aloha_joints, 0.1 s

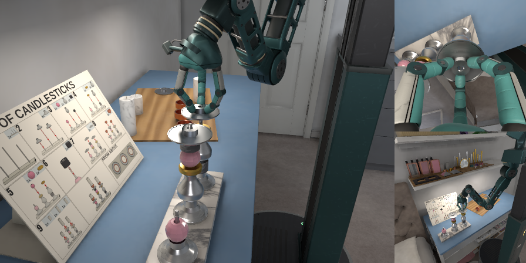R joints -65 20 123 -16 -105 -164, 275 351 999, 0 0 -100, -77 -64 0, 25, tips 0 -21 152, 19 11 152, -17 10 152. Torso joints 716. Base. Camera 112 1040 1285, 21 -87 -45, -97 -24 1
[-1.136, 0.349, 2.146, -0.281, -1.833, -2.870, 0.17, 0.000, -0.021, 0.152, 0.019, 0.011, 0.152, -0.017, 0.010, 0.152, 0.716, 0.000, 0.000, 0.000]

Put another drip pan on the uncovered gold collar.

[-1.136, 0.338, 2.149, -0.280, -1.824, -2.866, 0.07, 0.000, -0.008, 0.147, 0.003, 0.002, 0.144, -0.002, 0.001, 0.144, 0.716, 0.000, 0.000, 0.000]
